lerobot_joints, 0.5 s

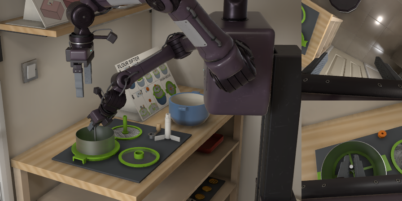R joints 53 56 -80 92 -39 -57 -44, 578 -358 116, 54 -39 -74, -59 -81 0, 10. L joints 145 23 -130 96 -72 47 153, 492 145 465, 0 0 -100, 0 100 0, 110. Torso joints 907. Base. Camera 198 1490 927, 7 -93 -35, -100 -7 0
{"right_j1.pos": 52.7, "right_j2.pos": 55.8, "right_j3.pos": -79.7, "right_j4.pos": 91.8, "right_j5.pos": -38.9, "right_j6.pos": -56.5, "right_j7.pos": -43.6, "right_grip.pos": 9, "left_j1.pos": 144.9, "left_j2.pos": 22.5, "left_j3.pos": -130.2, "left_j4.pos": 96.1, "left_j5.pos": -71.8, "left_j6.pos": 47.4, "left_j7.pos": 153.0, "left_grip.pos": 100, "t1.pos": 907.1, "forward.pos": 0.0, "left.pos": 0.0, "turn_left.pos": 0.0}

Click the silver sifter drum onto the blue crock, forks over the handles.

{"right_j1.pos": 53.3, "right_j2.pos": 57.5, "right_j3.pos": -74.6, "right_j4.pos": 95.6, "right_j5.pos": -47.8, "right_j6.pos": -57.4, "right_j7.pos": -39.5, "right_grip.pos": 0, "left_j1.pos": 145.0, "left_j2.pos": 22.7, "left_j3.pos": -130.1, "left_j4.pos": 96.3, "left_j5.pos": -71.8, "left_j6.pos": 47.3, "left_j7.pos": 153.1, "left_grip.pos": 100, "t1.pos": 907.3, "forward.pos": 0.0, "left.pos": 0.0, "turn_left.pos": 0.0}
